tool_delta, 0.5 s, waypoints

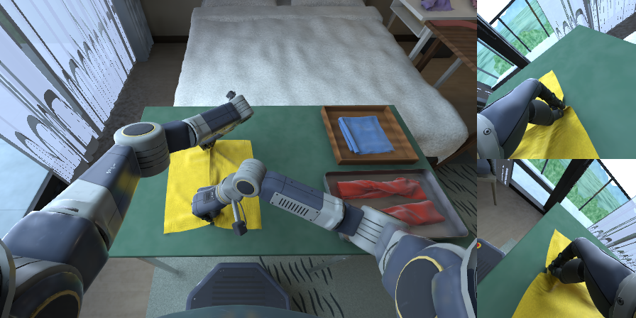R -88 629 213, -1 100 0, -100 -1 -5, 0, tips 13 42 124, 23 44 123, 4 51 125, -10 43 56, -22 42 51. L -113 645 501, -1 100 8, 100 1 -1, 0, tips 15 -38 125, 25 -48 125, 6 -49 125, -10 -43 56, -22 -42 51. Base. Head 0 57. Camera 1461, 0 83 56, 100 0 0

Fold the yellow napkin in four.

R502500483501499500500t505520492i498495498m502490494r500500500l500500500 L505499474499507502500t502477491i496509496m499509495r500500500l501500500 B500500500
